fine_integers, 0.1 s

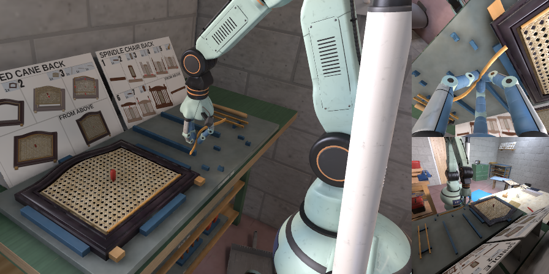R 365 -69 107, 2 -11 -99, 93 37 -3, 5, tips 0 -12 147, 8 6 146, -8 6 145. Base. Camera -36 680 586, 38 -79 -48, -87 -48 10
36457,-6905,10715,17132,25413,-1242,465,0,-1155,14688,799,554,14552,-799,550,14517,0,0,0

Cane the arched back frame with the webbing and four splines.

39809,-2715,10896,17339,25492,-1222,0,0,-159,14191,539,-110,14243,-685,-139,14311,-2,-2,0
